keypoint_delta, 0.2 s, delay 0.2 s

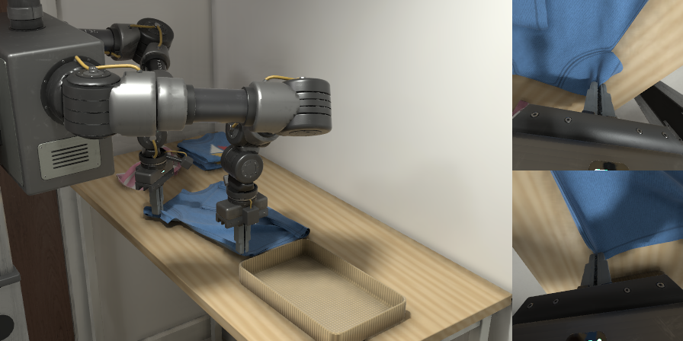R -33 836 1450, -1 100 0, 82 0 57, 2. L -249 831 1634, 1 100 1, -39 1 -92, 4. Base. Camera 867, 0 41 91, 100 0 0

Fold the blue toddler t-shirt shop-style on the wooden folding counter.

R502493501507500506500500501 L509471508510501513511499503 B500500500
